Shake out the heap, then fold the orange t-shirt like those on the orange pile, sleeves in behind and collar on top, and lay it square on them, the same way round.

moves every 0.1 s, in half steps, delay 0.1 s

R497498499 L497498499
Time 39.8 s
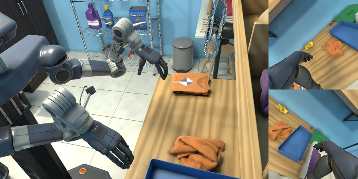C541 R467650350500600500593500462096t515488623i521606624m504606625r487607622l472604602e421663391 L502653450500600500407500538096t515512623i521394624m504394625r487393622l472396602e455667493

B501503500
B504510502
R498500501 B509521504
B513531505
B516539506
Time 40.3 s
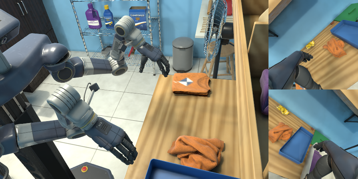C541 R471649355500600500593500463096t515488623i521606624m504606625r487607622l472604602e425663394 L505652455500600500407500537096t515512623i521394624m504394625r487393622l472396602e458667497

B519546508
B521552509
B522556510
B523558510
B523558510
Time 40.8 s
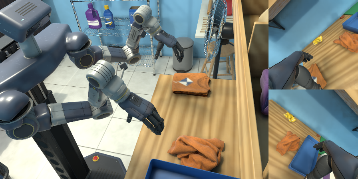C541 R495650382500600500594500466096t515488623i521606624m504606625r487607622l472604602e445663417 L526653482500600500406500534096t515512623i521394624m504394625r487393622l472396602e475667521

B523556510
B521552509
B519546508
L493496494 B516539507
B513531505
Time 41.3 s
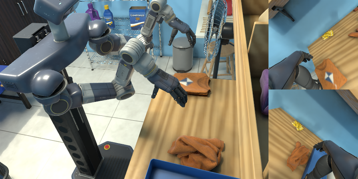C541 R518650409500600500595500470096t515488623i521606624m504606625r487607622l472604602e467663443 L545653511500600500405500530096t515512623i521394624m504394625r487393622l472396602e494667548

B509522503
B505511502
hold
hold
hold
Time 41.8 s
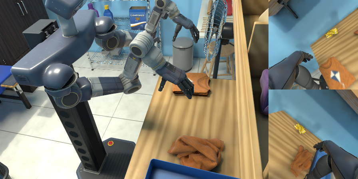C541 R523650416500600500596500470096t515488623i521606624m504606625r487607622l472604602e474663452 L550653518500600500404500530096t515512623i521394624m504394625r487393622l472396602e500667557

hold
hold
hold
hold
hold
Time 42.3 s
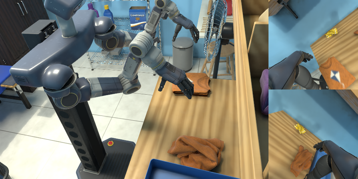C541 R523650417500600500596500470096t515488623i521606624m504606625r487607622l472604602e474663452 L550653519500600500404500530096t515512623i521394624m504394625r487393622l472396602e500667557

R494500496t500504501i500496501m500496500r500496500l500497502 L499498477500504500500t500496501i500504501m500504500r500504500l500503502e502492504
R493504494500502500500t500511501i500488501m500488500r500488500l500491505e494498511 L504502457500508500500t500489501i500512501m500512500r500512500l500509505e504484505
R492508492i500488501m500488500r500488500e491498515 L507504439500512500500i500512501m500512500r500512500e509476505
R492510491500502500500t500513500i500488500m500488500r500488500l501491504e492500512 L509506423500514500500t500487500i500512500m500512500r500512500l501509504e514468503
R491514489500504500500t500512500i500489500m500488500r500488500l501491503e489504511 L509508418500516500500t500488500i500511500m500512500r500512500l501510503e515466500
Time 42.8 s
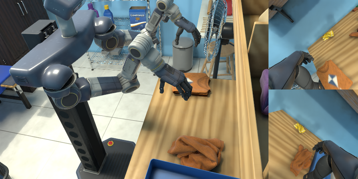C541 R523651416500600500595500470084t515497624i521595626m504596625r488597622l472597606e473662454 L551653510500600500406500535083t515503624i521405626m504404625r488403622l472403606e501663558

R491516489t500513500i500489500m500488500r500488500l501491502e488506512 L509512418499516498500t500487500i500511500m500512500r500512500l501509502e516468496
R489518489500504500500t500513500i500489500m500488500r500488500l500492501e488508512 L508514421499516498500t500487500i500511500m500512500r500512500l500508501e519482483
R489518489t500505500i500499500m500499500r500495500l500494500e488508512 L507516423499516498500t500495500i500501500m500501500r500505500l500505500e525496468
R492522491500502500500t501517498i500493499m500497499r500496500l500494500e487510510 L509518424497516499500t501483498i500507499m500503499r500505500l500506500e525504461
R493524490499504498500t500502500i500497500m500496500r500497500l500495500e485510511 L509520424498516501500t500497500i500503500m500504500r500503500l500505500
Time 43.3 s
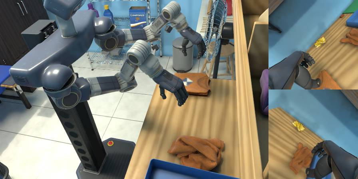C541 R520656413500600500594500466052t515514624i521581626m504582625r488580622l473583609e470664457 L554658486500600500414500550052t515486624i521419626m504418625r488420622l473416609e506656554

R492526491t501511498i500491499m500494499e481508517 L508524427500516500500t500489498i500509499m500506499
R492526491500504500500t499495501i500499501m500498501e481502521 L507524430499514498500t499505501i500501501m500502501
R492528491i500501500m500499500e482498519 L505526430499514498500i500499500m500501500
R492530492500502500500e483510511 L505526430499516498500
R492532491500504500500i500501500e486522502 L508528431499516498500i500499500e514518451
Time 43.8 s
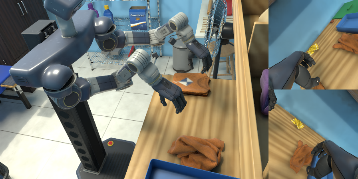C541 R519663411500600500593500464042t515519624i521576626m504578625r488577622l473579609e465665462 L557664468499600500421500561042t515480624i521424626m504422625r488422622l473421609e512658543

R493534490t500499500e486526497 L509530433500516500500
R493534490500502500500 L507532434500516500500
R494534492499504498500 L506532437499516498500
R494534492 L505534439499516498500
R492536492500504500500 L507534440499516498500
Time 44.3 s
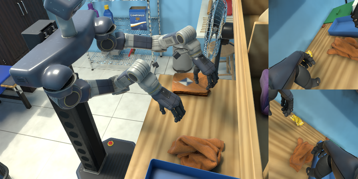C541 R518674408500600500592500461045t515517625i521577626m504577625r488577622l473579609e460672462 L560674448500600500433499574044t515483625i521423626m504423625r488423622l473421609e516661531

R494538492 L507534440499516498500
R494538492500502500500 L506534441500514500500
R495538493502504499500 L506536443500514500500
R495538493 L504536444499516498500
R494542492500504500500e477524497 L505540446499516498500
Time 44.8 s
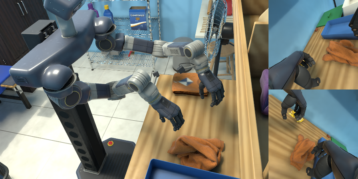C541 R517684406500600500591500458045t515517625i521577626m504577625r488577622l473579609e455680461 L562684432500600501445499583044t515483625i521423626m504423625r488423622l473421609e517663519

R494546492500506500500e474528494 L506544448499516498500
R498550494500506500500e469540483 L505548450499514498500
R498554494500506500500 L506552452500514500500
R497556493500504500500 L506558452498516501500
R497558493499504498500 L505558455497516499500
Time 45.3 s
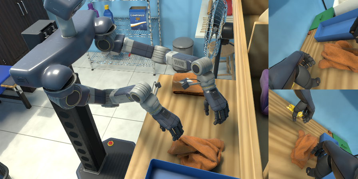C541 R517697404500600500589500453045t515517625i521577626m504577625r488577622l473579609e446689457 L564697419500600501457499590044t515483625i521423626m504423625r488423622l473421609e516665507

R498554494499504498500 L503554462499514498500
R498548496500504500500 L504546468499510498500
R497536497500504500500 L501536476499508498500
R497524499 L500524485499506498500
R498512501 L500512494
